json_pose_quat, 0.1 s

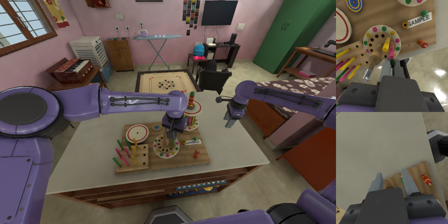R 487 -399 183, 0 0 -100, -94 34 0, 48. L 428 -82 203, 0 0 -100, -52 -86 0, 11. Base. Camera 131 -12 660, 71 -10 -70, -14 -99 0
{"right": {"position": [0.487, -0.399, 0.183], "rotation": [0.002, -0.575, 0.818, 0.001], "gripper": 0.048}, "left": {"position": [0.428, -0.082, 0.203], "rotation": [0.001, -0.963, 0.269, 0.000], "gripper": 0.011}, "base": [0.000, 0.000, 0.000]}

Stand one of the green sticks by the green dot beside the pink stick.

{"left": {"position": [0.429, -0.082, 0.203], "gripper": 0.026}, "base": [0.000, 0.000, -0.001]}
